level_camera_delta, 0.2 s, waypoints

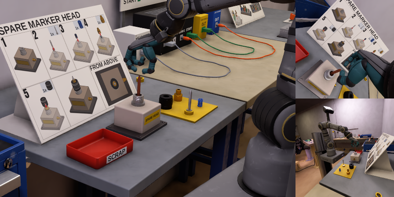R -1 387 1195, 0 100 0, -84 0 54, 8, tips 14 24 90, 15 53 91, 6 36 62. Base. Camera 536, 2 36 93, 100 -5 0

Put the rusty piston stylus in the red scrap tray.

R500523500500500501499t501501501i500501500m499500500 B500500500
